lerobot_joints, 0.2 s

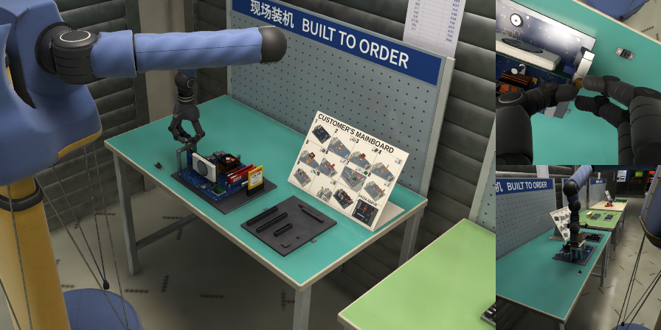R joints 91 38 -115 127 -69 -14 73, 544 -154 129, 0 2 -100, -22 98 2, 1, tips 0 -14 159, 15 14 161, -15 6 158. Torso joints 851. Base. Camera -777 -1670 1309, 62 56 -54, 67 -74 1
{"j1.pos": 91.3, "j2.pos": 38.2, "j3.pos": -115.2, "j4.pos": 127.0, "j5.pos": -68.7, "j6.pos": -13.6, "j7.pos": 73.5, "grip.pos": 1, "thumb_x.pos": 0.0, "thumb_y.pos": -13.6, "thumb_z.pos": 158.6, "index_x.pos": 15.2, "index_y.pos": 13.7, "index_z.pos": 161.0, "middle_x.pos": -15.2, "middle_y.pos": 5.8, "middle_z.pos": 157.5, "t1.pos": 851.4, "forward.pos": 0.0, "left.pos": 0.0, "turn_left.pos": 0.0}

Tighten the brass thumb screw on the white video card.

{"j1.pos": 91.1, "j2.pos": 38.6, "j3.pos": -114.6, "j4.pos": 127.1, "j5.pos": -69.5, "j6.pos": -13.4, "j7.pos": 98.2, "grip.pos": 0, "thumb_x.pos": 0.0, "thumb_y.pos": -7.9, "thumb_z.pos": 154.9, "index_x.pos": 15.2, "index_y.pos": 5.1, "index_z.pos": 156.2, "middle_x.pos": -15.2, "middle_y.pos": 5.5, "middle_z.pos": 157.4, "t1.pos": 848.9, "forward.pos": -0.1, "left.pos": 0.2, "turn_left.pos": 0.0}
